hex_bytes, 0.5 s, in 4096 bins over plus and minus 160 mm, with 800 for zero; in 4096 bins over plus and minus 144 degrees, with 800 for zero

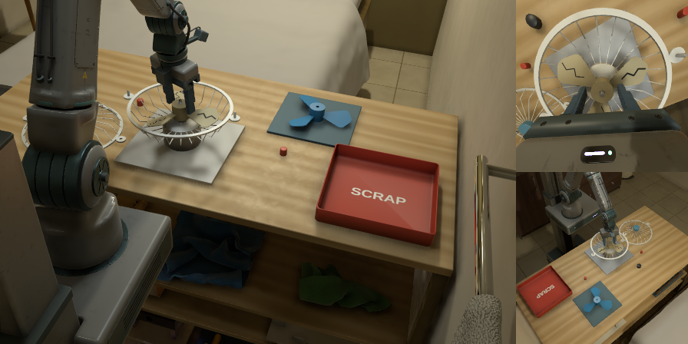R -157 690 1101, 7 99 9, 77 0 -64, 58. Base. Camera 816, 3 63 78, 100 -4 0

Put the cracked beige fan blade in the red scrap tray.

7FE7FF802800800800BE8800800800
